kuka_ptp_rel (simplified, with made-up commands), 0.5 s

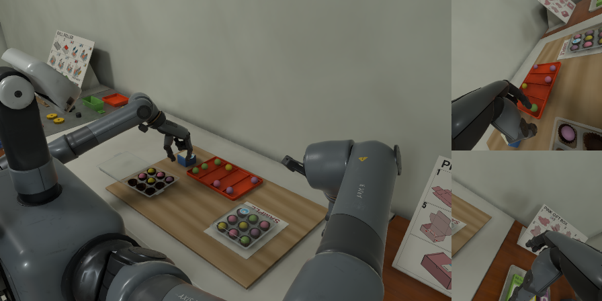R joints 55 118 -42 117 -82 61 -146, 481 -325 242, -1 0 -100, 99 -13 -1, 96, tips 17 -13 122, 29 106 123, 6 107 125, -18 107 121. L joints 17 61 -4 106 76 -72 -12, 585 349 84, 2 -4 -100, -83 56 -4, 17, tips 16 -23 124, 26 -70 126, 6 -44 75, -13 -40 66. Torso joints 536. Camera -87 -590 750, 60 63 -49, 72 -69 -1

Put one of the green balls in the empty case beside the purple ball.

R: PTP_REL {A1 0.02, A2 0.04, A3 0.02, A4 0.06, A5 0.01, A6 0.01, A7 0.04}
L: PTP_REL {A1 24.75, A2 -11.75, A3 -12.30, A4 -31.15, A5 3.18, A6 -0.56, A7 -19.67}
